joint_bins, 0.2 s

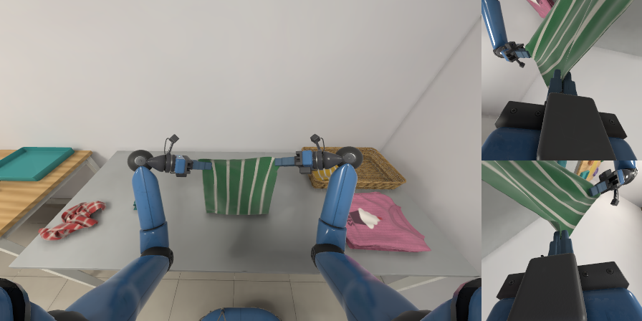R joints 17 30 113 74 -105 -166, 566 -145 1182, 32 87 -37, -46 49 74, 2. L joints 14 28 112 72 -104 167, 568 128 1164, 30 -88 -37, 78 45 -43, 6. Torso joints 668. Base. Head 0 42. Camera 114 0 1600, 74 0 -67, 0 -100 0

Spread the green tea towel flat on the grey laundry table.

131 114 141 128 129 129 0 130 114 140 128 128 129 0 128 128 128 128 128 128
